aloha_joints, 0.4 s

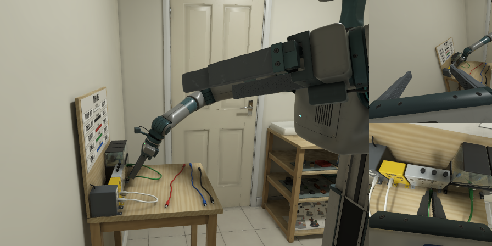R joints 68 54 -91 97 -133 53 59, 710 -362 906, 51 -1 -86, 0 -100 0, 11. L joints 28 43 26 136 -90 84 -7, 513 299 1349, 69 -68 -23, -72 -68 -16, 128. Torso joints 831. Base. Camera 613 656 1380, -13 -96 -23, -99 13 0
[0.488, 0.754, 0.457, 2.379, -1.569, 1.461, -0.115, 1.00, 1.180, 0.937, -1.591, 1.686, -2.329, 0.932, 1.021, 0.08, 0.831, 0.000, 0.000, 0.000]

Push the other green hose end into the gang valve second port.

[0.488, 0.754, 0.457, 2.379, -1.569, 1.461, -0.116, 1.00, 1.183, 0.926, -1.590, 1.667, -2.320, 0.929, 1.010, 0.00, 0.831, 0.000, 0.000, 0.000]
